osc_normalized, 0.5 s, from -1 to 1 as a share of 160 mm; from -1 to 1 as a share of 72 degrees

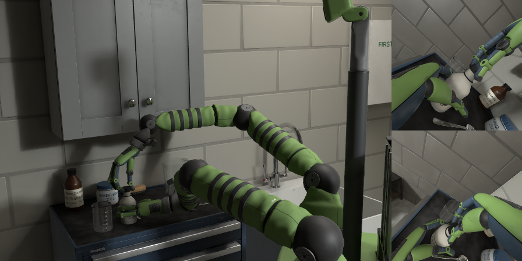R 761 -189 137, 0 0 -100, 71 71 0, 28, tips 14 20 148, 23 62 143, 6 63 143. L 776 -211 47, 91 -33 -24, -34 -94 0, 50, tips 16 -12 148, 24 -76 144, 6 -77 145. Camera 44 1254 664, 29 -94 -20, -96 -29 -3

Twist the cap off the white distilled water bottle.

[-0.001, 0.003, 0.098, 0.000, 0.000, 0.000, 0.77, 0.003, -0.051, 0.002, 0.004, 0.028, 0.011, 0.000, 0.014, 0.003, 0.000, 0.001, 0.000, 0.000, 0.000, 0.000, 0.40, 0.000, 0.000, 0.000, 0.000, 0.000, 0.000, 0.000, 0.000, 0.000]
